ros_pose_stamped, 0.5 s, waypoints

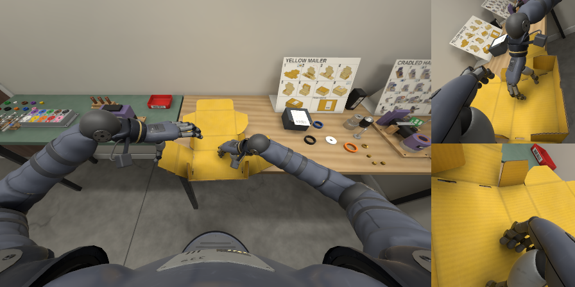R 477 -55 877, 0 0 -100, 68 74 0, 59, tips 14 11 124, 21 84 125, 4 84 125, -13 86 121, -28 88 109. L 406 122 1057, 10 -19 -98, -46 86 -21, 96, tips 14 36 107, 21 -129 107, 4 -129 109, -12 -128 107, -30 -123 86. Base. Head 0 52. Camera 123 1 1454, 62 0 -79, 0 -100 0
right_pose: {position: {x: 0.4773, y: -0.0553, z: 0.8770}, orientation: {x: 0.363, y: 0.932, z: 0.000, w: 0.000}}
right_gripper: {position: 0.0586}
right_thumb: {thumb_x: 0.0144, thumb_y: 0.0105, thumb_z: 0.1243}
right_index: {index_x: 0.0208, index_y: 0.0838, index_z: 0.1250}
right_middle: {middle_x: 0.0044, middle_y: 0.0844, middle_z: 0.1246}
right_ring: {ring_x: -0.0126, ring_y: 0.0857, ring_z: 0.1211}
right_little: {little_x: -0.0277, little_y: 0.0876, little_z: 0.1092}
left_pose: {position: {x: 0.4058, y: 0.1224, z: 1.0570}, orientation: {x: -0.244, y: 0.964, z: -0.103, w: 0.027}}
left_gripper: {position: 0.0960}
left_thumb: {thumb_x: 0.0141, thumb_y: 0.0356, thumb_z: 0.1074}
left_index: {index_x: 0.0210, index_y: -0.1295, index_z: 0.1075}
left_middle: {middle_x: 0.0041, middle_y: -0.1295, middle_z: 0.1086}
left_ring: {ring_x: -0.0124, ring_y: -0.1280, ring_z: 0.1065}
left_little: {little_x: -0.0300, little_y: -0.1229, little_z: 0.0860}
base: {forward: 0.0000, left: 0.0000, turn_left: 0.000}
head: {pan: 0.002, tilt: 0.909}

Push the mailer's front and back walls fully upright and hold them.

right_pose: {position: {x: 0.4759, y: -0.0584, z: 0.8650}, orientation: {x: 0.363, y: 0.932, z: 0.000, w: -0.001}}
right_gripper: {position: 0.0597}
right_thumb: {thumb_x: 0.0147, thumb_y: 0.0097, thumb_z: 0.1247}
right_index: {index_x: 0.0209, index_y: 0.0841, index_z: 0.1260}
right_middle: {middle_x: 0.0044, middle_y: 0.0846, middle_z: 0.1247}
right_ring: {ring_x: -0.0125, ring_y: 0.0851, ring_z: 0.1212}
right_little: {little_x: -0.0276, little_y: 0.0876, little_z: 0.1092}
left_pose: {position: {x: 0.4357, y: 0.1181, z: 1.0440}, orientation: {x: -0.368, y: 0.919, z: -0.123, w: -0.069}}
left_thumb: {thumb_x: 0.0152, thumb_y: 0.0362, thumb_z: 0.1066}
left_index: {index_x: 0.0210, index_y: -0.1298, index_z: 0.1072}
left_middle: {middle_x: 0.0042, middle_y: -0.1296, middle_z: 0.1086}
left_ring: {ring_x: -0.0123, ring_y: -0.1308, ring_z: 0.1044}
left_little: {little_x: -0.0309, little_y: -0.1251, little_z: 0.0829}
